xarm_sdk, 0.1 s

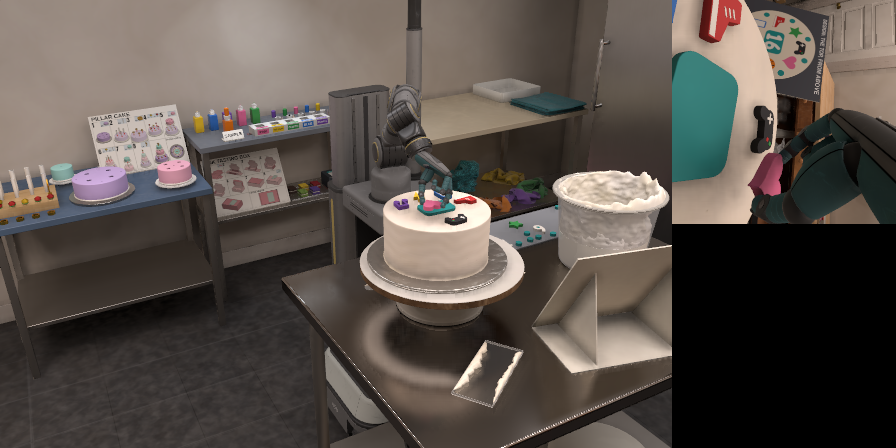R 629 -211 307, 35 -42 -84, 75 66 -1, 22, tips 13 15 105, 13 63 106, 6 37 54. Base. Camera 1787 -978 895, -83 37 -42, 43 90 -4
arm.set_servo_cartesian([629.1, -210.6, 307.3, -179.0, 33.1, 131.7])
arm.set_gripper_position(234)
arm.move_thumb(12.6, 15.2, 104.6)
arm.move_index(13.2, 63.1, 105.7)
arm.move_middle(5.5, 36.8, 54.5)
base.move(0.0, 0.0, 0.0)

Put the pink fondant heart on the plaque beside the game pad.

arm.set_servo_cartesian([642.0, -224.0, 281.8, -180.1, 32.9, 133.1])
arm.set_gripper_position(81)
arm.move_thumb(13.3, 23.1, 103.5)
arm.move_index(13.8, 55.5, 104.7)
arm.move_middle(5.5, 36.9, 54.4)
